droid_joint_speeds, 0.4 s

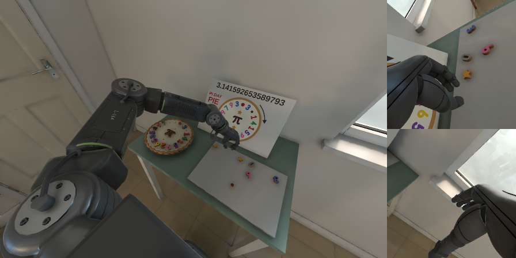R joints 140 67 -126 109 87 -66 41, 522 -318 328, 0 0 -100, 100 0 0, 81, tips 13 -10 103, 18 89 104, 3 90 105, -11 90 102, -24 88 86. L joints 93 46 -113 96 99 -32 -15, 545 135 88, 0 0 -100, -53 85 0, 16, tips 13 -25 105, 20 -53 106, 6 -54 106, -8 -34 55, -18 -33 50. Torso joints 713. Base. Camera 122 46 587, 59 41 -69, 57 -82 0

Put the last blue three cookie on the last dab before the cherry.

[0.00, 0.00, 0.00, 0.00, 0.00, 0.00, 0.00, 0.00, 0.000, 0.000, 0.000, 0.000, 0.000, 0.000, 0.000, 0.000, 0.000, 0.000, 0.000, 0.000, 0.000, 0.000, 0.000, -0.02, -0.70, 0.01, -0.29, -0.10, 0.05, 0.34, 0.80, 0.000, 0.000, 0.000, 0.000, 0.000, 0.000, 0.000, 0.000, 0.000, 0.000, 0.000, 0.000, 0.000, 0.000, 0.000, 0.000, 0.000, 0.000, 0.000]
